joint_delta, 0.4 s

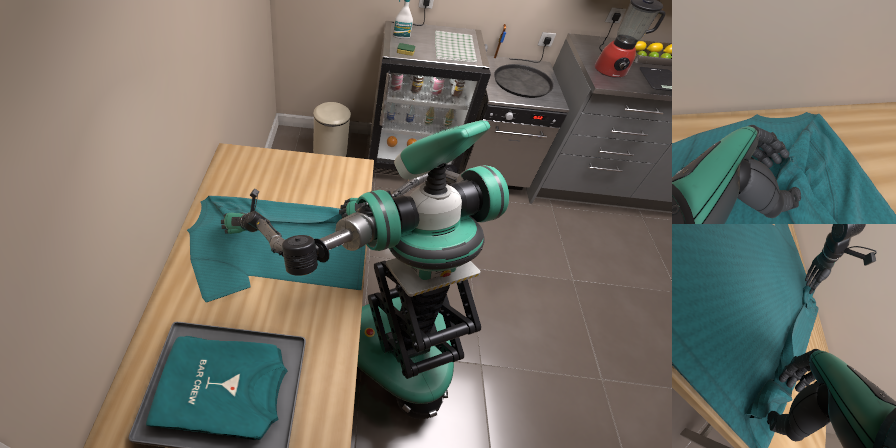R joints 80 0 -91 123 23 -94 34, 317 171 35, 46 -17 -87, 34 94 0, 43, tips 15 18 124, 21 76 125, 4 76 126, -13 76 122, -27 78 110. L joints 75 117 -87 112 42 -24 119, 437 606 43, 59 -22 -78, -34 -94 1, 43, tips 15 -18 124, 21 -76 125, 4 -76 125, -13 -76 121, -28 -78 109. Torso joints 151. Base. Camera -767 721 1364, 61 -27 -75, -35 -94 5

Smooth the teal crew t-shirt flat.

R490507524507536524483500t500499500i500500500m500500500r500500500l500500500 L440526553505580487424499t500500500i500500500m500500500r500501500l500500500 B500500500
